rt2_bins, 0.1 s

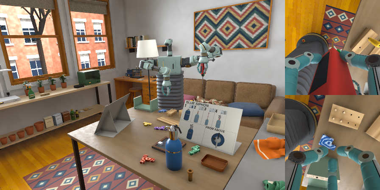R 483 39 203, 0 0 -100, 82 -57 0, 20, tips 0 -18 147, 16 9 147, -16 9 147. L 424 394 417, 0 0 -100, 94 34 0, 38, tips 0 24 144, 18 -21 144, -30 -3 144. Base. Camera 2320 353 705, -92 -29 -26, -28 96 -7

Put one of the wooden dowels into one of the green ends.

0 128 128 128 128 128 128 218 128 128 128 128 128 128 128 128 128 128 128 128 128 128 128 214 128 128 128 128 128 128 128 128 128 131 137 131
